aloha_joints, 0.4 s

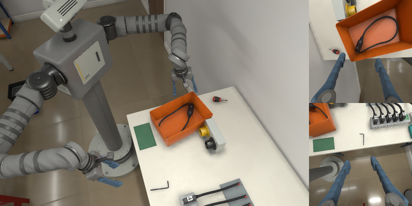R joints 75 81 -68 116 -113 86 -38, 501 -369 225, 35 26 -90, 73 -68 9, 69. L joints 90 39 -84 103 -141 121 -39, 555 190 211, 15 12 -98, -85 -48 -19, 100. Camera 822 -517 1110, -33 50 -80, 86 50 -5
[1.577, 0.675, -1.469, 1.793, -2.458, 2.117, -0.681, 0.81, 1.314, 1.408, -1.189, 2.033, -1.976, 1.495, -0.655, 0.55]

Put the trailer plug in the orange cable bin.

done
